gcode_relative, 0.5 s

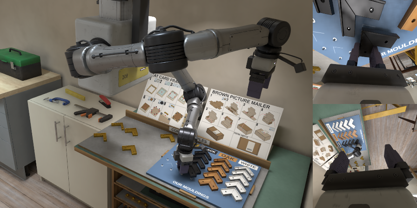R 584 -35 589, 0 0 -100, 0 -100 0, 94. L 310 106 60, 0 0 -100, 71 -71 0, 29. Base. Camera 732 -906 902, -46 78 -43, 84 53 7

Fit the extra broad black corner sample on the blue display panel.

T2 G91 G1 X-0.1 Y0.2 Z-16.2 A0.0 B0.0 C0.0 S0.2
